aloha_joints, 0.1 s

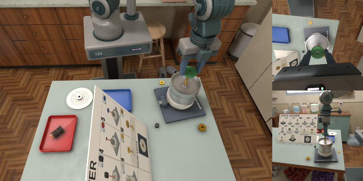R joints -58 30 -42 94 22 64 9, 522 243 199, 1 1 -100, -2 100 0, 47. Torso joints 526. Base. Camera 892 -24 627, -59 13 -80, 20 98 1
[-1.006, 0.527, -0.727, 1.632, 0.383, 1.119, 0.155, 0.43, 0.526, 0.000, 0.000, 0.000]

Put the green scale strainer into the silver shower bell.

[-1.003, 0.534, -0.722, 1.642, 0.388, 1.103, 0.151, 0.39, 0.526, 0.000, 0.000, 0.000]
